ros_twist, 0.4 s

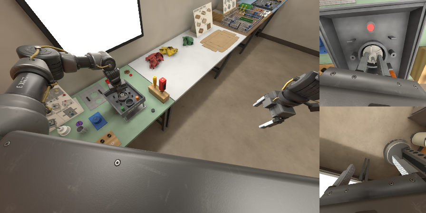R 419 -440 1127, 0 0 -100, -100 6 0, 110. L 559 359 956, 0 0 -100, 59 -81 0, 26. Base. Camera 117 10 1594, 51 8 -86, 15 -99 0

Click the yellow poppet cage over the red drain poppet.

right_twist: {linear: {x: 0.000, y: 0.000, z: 0.000}, angular: {x: 0.00, y: 0.00, z: 0.00}}
right_gripper: {position: 0.110}
left_twist: {linear: {x: 0.000, y: 0.000, z: 0.006}, angular: {x: 0.00, y: 0.00, z: 0.00}}
left_gripper: {position: 0.042}
cmd_vel: {linear: {x: 0.000, y: 0.000}, angular: {z: 0.000}}
